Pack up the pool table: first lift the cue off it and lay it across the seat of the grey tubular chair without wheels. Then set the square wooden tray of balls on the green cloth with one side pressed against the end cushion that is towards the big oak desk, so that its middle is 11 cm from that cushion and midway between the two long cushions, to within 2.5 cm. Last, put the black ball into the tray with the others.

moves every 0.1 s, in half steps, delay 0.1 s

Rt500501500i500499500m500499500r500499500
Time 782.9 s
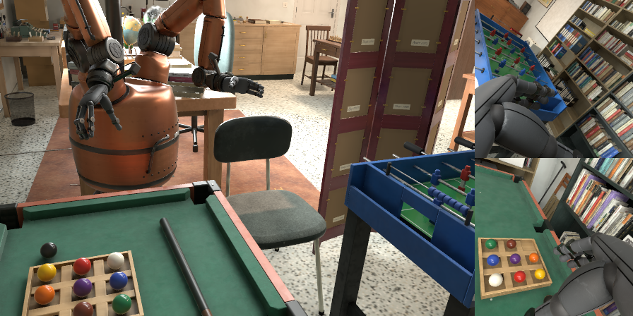C523 R429583479535590474458490410081t513490603i518589604m503590605r489590602e389480535 L514574563521498402402492479080t513510603i518411604m503411605r489410602e482502618

R506500497502504500500t500512501i500488501m500488500r500488500 L505498507500498500500
R517504490502508502500t500511501i500486501 L512496521500494500500
R532506482504512504500t500514501i500487501m500488500r500489500 L527494537500490500500
R545510475506520503500t500512500i500490500m500488500r500489500 L538492552500486500500
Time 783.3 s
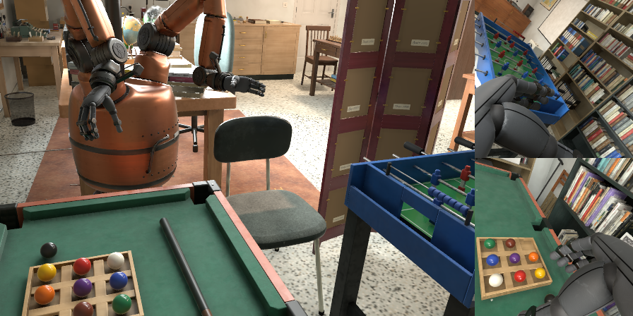C523 R433584477532591474453491412063t513501605i518575606m503578605r489578602e393481532 L517573568525498403403492475080t513510603i518411604m503411605r489410602e483501620

R557512467508526503500t500505500i500498500m500499500r500494500 L546488565500482500500
R566514462511528505500t501516499i500491500m500495500r500493500 L553486576500478500500
R572516459513530505500t500505500i500498500m500498500 L554486584500476500500e505486542
R572516459513532505500t501517498i500490499m500493499 L552486586500476500500e501486540
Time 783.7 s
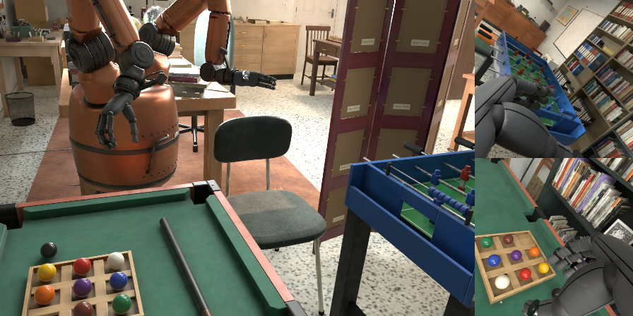C523 R449588468522594476434497425042t513515604i518567606m503571605r490569602e407488525 L530570587542499409409492458080t513510603i518411604m503411605r489410602e484498629

R572516459511532505500t500496500i500501500m500497500 L550486587500476500500e501486542
R572516461511532505500i500502500 L547484591500476500500e499486544
R572516459511532505500 L543484592500476500500
R572516457511532505500 L541486592500474500500
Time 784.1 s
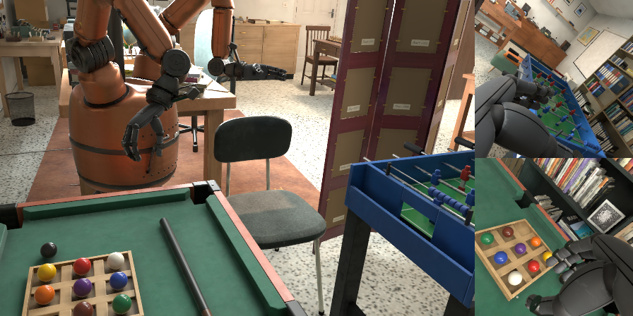C523 R463592461514597480419499441044t513512604i518568606m503569605r490569602e424502517 L539567605556499417417492445080t513510603i518411604m503411605r489410602e484495639

R564514462511530505500 L537486594500474500500
R555512467508524503500 L533484595498476500500
R541508475506518501500 L530484597498476500500
R530504482504514502500 L526484598500474500500
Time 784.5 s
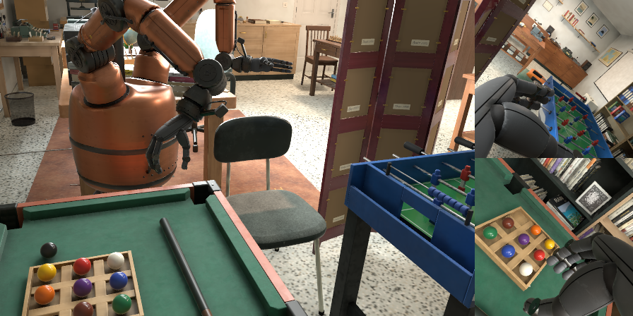C523 R476595454507599486409500459045t513511604i518568606m503569605r490569602e437520513 L548564629572498431431492428080t513510603i518411604m503411605r489410602e482492649

R517500490 L522486598500474500500e487488530
L520486598500476500500
R500498498 L516484601500476500500
L510484604500474500500
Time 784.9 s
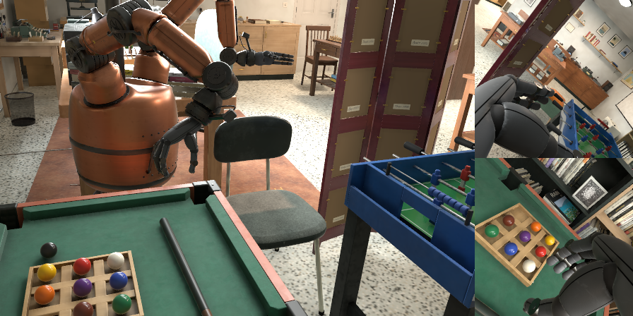C523 R477595453506599486408500461045t513511604i518568606m503569605r490569602e440524513 L552560652584498446446492416080t513510603i518411604m503411605r489410602e479490657

L508486600500474500500
R500500500500502500500 L506486600500476500500
L502486600500476500500
L498484601500476500500
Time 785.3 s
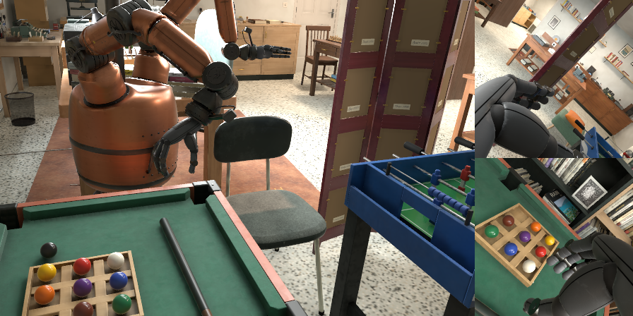C523 R477595453506599486408500461045t513511604i518568606m503569605r490569602e440524513 L553557675593498462462492408080t513510603i518411604m503411605r489410602e476488665

L494486601500476500500
L492486600500478500500e488496520
L491486592500480500500
L491490578500482500500
